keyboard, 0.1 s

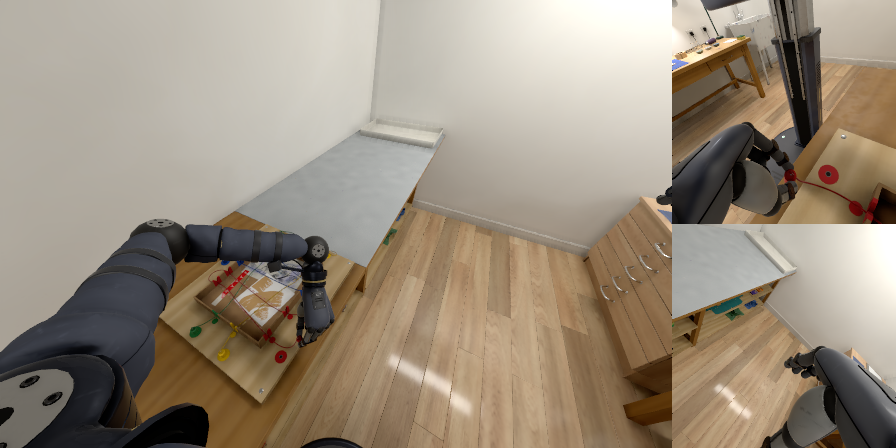R 430 165 195, 0 100 0, 34 0 94, 96, tips 15 -12 123, 21 106 124, 4 106 125, -13 107 122, -28 104 102. L -87 578 246, -35 92 -21, -45 3 89, 3, tips 14 -34 124, 20 -58 126, 7 -45 63, -11 -43 56, -22 -42 51. Base. Head 20 40. Camera 1443, 0 64 77, 100 0 0

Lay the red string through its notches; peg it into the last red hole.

L> a9 f1 s5 k1 j3 x3 thumb 1 0 0
